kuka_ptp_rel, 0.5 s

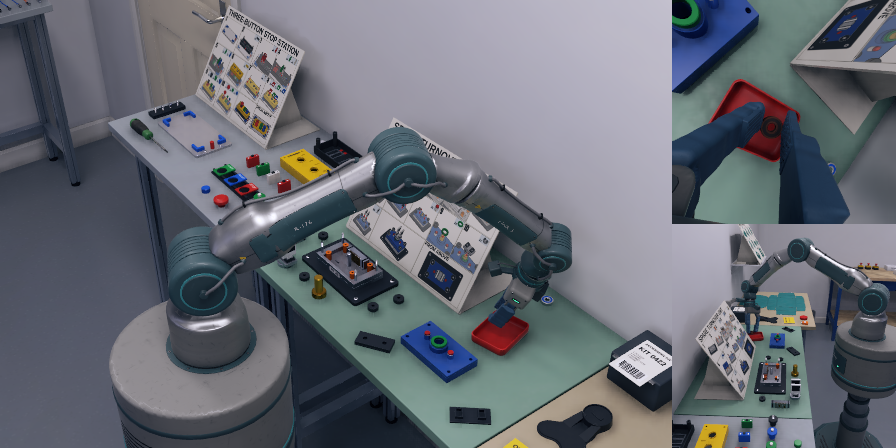R joints 38 58 74 25 62 21, 577 -311 915, 7 42 -90, 95 24 18, 25. Torso joints 260. Base. Camera -745 -1081 2218, 59 56 -58, 68 -74 -2

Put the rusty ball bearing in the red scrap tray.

PTP_REL {A1 0.75, A2 0.69, A3 -0.46, A4 -0.18, A5 0.04, A6 -0.67}
GRIP(0.5)
